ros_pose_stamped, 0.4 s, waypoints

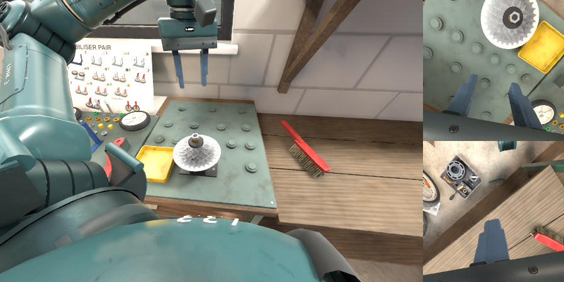R 361 -268 195, 0 0 -100, 0 100 0, 0. L 371 281 246, -1 0 -100, -73 68 1, 45. Base. Head 33 45. Camera 97 45 391, 59 39 -71, 55 -84 0
right_pose: {position: {x: 0.3607, y: -0.2676, z: 0.1947}, orientation: {x: -0.002, y: 1.000, z: 0.000, w: 0.000}}
right_gripper: {position: 0.0000}
left_pose: {position: {x: 0.3715, y: 0.2809, z: 0.2456}, orientation: {x: 0.399, y: -0.917, z: -0.002, w: 0.003}}
left_gripper: {position: 0.0454}
base: {forward: 0.0000, left: 0.0000, turn_left: 0.000}
head: {pan: 0.580, tilt: 0.786}

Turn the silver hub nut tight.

finished: true
